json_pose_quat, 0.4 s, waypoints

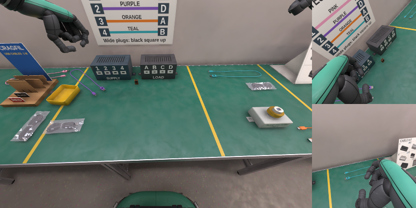R 550 -335 325, 26 34 -90, 78 -62 -1, 15, tips 17 25 106, 17 67 107, 6 43 74, -10 40 66, -22 39 59. L 549 241 233, -7 -14 -99, -93 37 1, 11, tips 18 -28 107, 18 -65 107, 6 -43 74, -10 -40 66, -21 -39 60. Base. Head 0 35. Camera 192 0 389, 65 0 -76, 0 -100 0
{"right": {"position": [0.550, -0.335, 0.325], "rotation": [0.097, -0.880, -0.422, -0.196], "gripper": 0.015, "thumb": [0.017, 0.025, 0.106], "index": [0.017, 0.067, 0.107], "middle": [0.006, 0.043, 0.074], "ring": [-0.010, 0.040, 0.066], "little": [-0.022, 0.039, 0.059]}, "left": {"position": [0.549, 0.241, 0.233], "rotation": [0.067, 0.559, -0.825, 0.039], "gripper": 0.011, "thumb": [0.018, -0.028, 0.107], "index": [0.018, -0.065, 0.107], "middle": [0.006, -0.043, 0.074], "ring": [-0.010, -0.040, 0.066], "little": [-0.021, -0.039, 0.060]}, "base": [0.000, 0.000, 0.000], "head": [-0.001, 0.617]}

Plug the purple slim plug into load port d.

{"right": {"position": [0.551, -0.334, 0.325], "rotation": [0.096, -0.879, -0.424, -0.194], "gripper": 0.009, "thumb": [0.017, 0.032, 0.104], "index": [0.019, 0.059, 0.105], "middle": [0.006, 0.043, 0.073], "ring": [-0.010, 0.040, 0.065], "little": [-0.021, 0.039, 0.059]}, "left": {"position": [0.569, 0.291, 0.143], "rotation": [0.139, 0.489, -0.858, 0.073], "gripper": 0.012, "middle": [0.006, -0.044, 0.075], "ring": [-0.010, -0.041, 0.066]}, "base": [0.000, 0.000, 0.001]}
